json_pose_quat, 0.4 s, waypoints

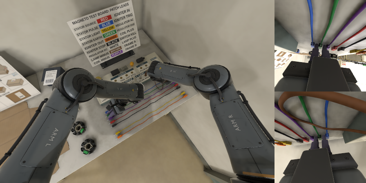R 617 -278 22, 29 -60 -75, 90 44 0, 15. L 381 166 21, -30 60 -74, -89 -45 0, 15. Base. Head -3 66. Camera 219 -3 738, 40 -2 -92, -5 -100 0
{"right": {"position": [0.617, -0.278, 0.022], "rotation": [0.302, 0.494, 0.793, -0.188], "gripper": 0.015}, "left": {"position": [0.381, 0.166, 0.021], "rotation": [0.188, -0.795, 0.488, 0.307], "gripper": 0.015}, "base": [0.000, 0.000, 0.000], "head": [-0.052, 1.159]}

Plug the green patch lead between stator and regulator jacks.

{"right": {"position": [0.616, -0.278, 0.018], "rotation": [0.302, 0.494, 0.794, -0.187], "gripper": 0.000}, "left": {"position": [0.382, 0.165, 0.018], "rotation": [0.189, -0.796, 0.488, 0.305], "gripper": 0.000}, "head": [-0.053, 1.159]}
